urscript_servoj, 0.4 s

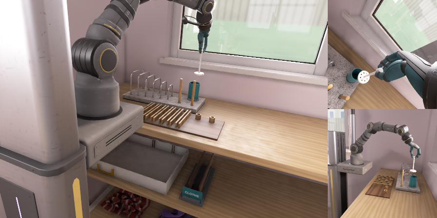R joints 8 34 -21 68 33 50 -37, 609 -165 278, -1 0 -100, 100 0 -1, 9, tips 13 29 104, 19 52 104, 3 50 102. Torso joints 583. Base. Camera -440 -418 388, 86 35 -37, 40 -92 6
servoj([0.1454, 0.5883, -0.3726, 1.1782, 0.5821, 0.8721, -0.6531])
rq_move(226)
set_thumb([0.013, 0.029, 0.104])
set_index([0.019, 0.052, 0.104])
set_middle([0.003, 0.050, 0.102])
set_torso([0.583])
set_base([0.000, 0.000, 0.0000])

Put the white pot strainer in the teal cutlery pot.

servoj([0.1197, 0.6647, -0.3726, 1.0650, 0.5662, 0.8838, -0.5832])
rq_move(255)
set_thumb([0.013, 0.034, 0.103])
set_index([0.018, 0.050, 0.103])
set_middle([0.003, 0.049, 0.102])
